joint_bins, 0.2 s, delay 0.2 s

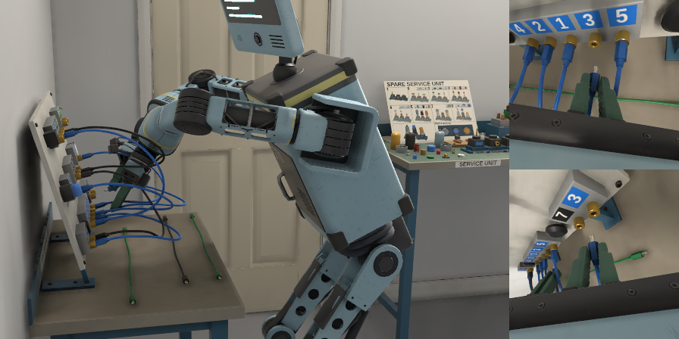R joints 130 59 -123 111 -108 24 -94, 571 -227 145, 55 47 -69, -18 -74 -64, 13. L joints 127 -11 -118 75 -105 81 -105, 570 -47 135, 52 31 -80, -12 -90 -42, 13. Torso joints 417. Base. Camera 611 1815 674, -22 -95 -23, -97 22 1

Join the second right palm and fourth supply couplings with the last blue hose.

128 130 125 120 145 122 108 1 130 131 129 124 129 126 119 1 128 128 128 128
